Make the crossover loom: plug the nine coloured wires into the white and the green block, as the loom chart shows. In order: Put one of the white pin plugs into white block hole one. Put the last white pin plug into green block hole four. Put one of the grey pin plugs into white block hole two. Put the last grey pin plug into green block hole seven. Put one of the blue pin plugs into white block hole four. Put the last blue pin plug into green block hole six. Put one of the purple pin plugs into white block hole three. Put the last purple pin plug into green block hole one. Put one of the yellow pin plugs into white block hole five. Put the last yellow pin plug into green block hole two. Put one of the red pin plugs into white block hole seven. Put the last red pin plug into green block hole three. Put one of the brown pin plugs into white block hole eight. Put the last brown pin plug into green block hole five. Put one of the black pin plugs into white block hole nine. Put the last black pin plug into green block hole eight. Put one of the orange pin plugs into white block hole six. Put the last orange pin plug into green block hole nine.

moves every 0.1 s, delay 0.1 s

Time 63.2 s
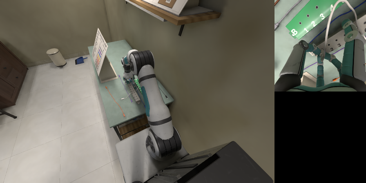C551 R480685427504600499409503459003t500489632i589471645m508509632r497505629l411471645e506568346 E475551

R502504499
hold
R502504499
hold
R502503499
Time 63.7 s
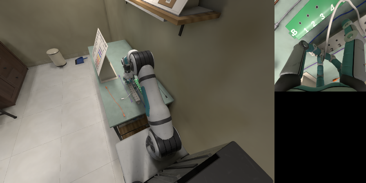C551 R480685427504600499409503459003t500490633i589471645m508510632r497505629l411471645e506569347 E475551

Rt501507494m493490492
Rt501505496m495494495r501499499
Rt500501499m499499499r500499500
Rt500499500m501500500r500501500
Rm501500500r500501500
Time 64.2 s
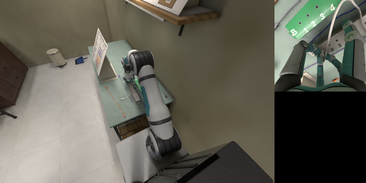C551 R480686427504600499409503459003t500490632i589471645m507511632r496504629l411471645e506569347 E475551

Rt500498500m501501500r499502500
Rt500498500
Rt500495500i502499499m502503499r497504500l498499499
Rt500495500i511496494m502503500r496506502l489496494
Ri513496492m501502500r496506503l484495491
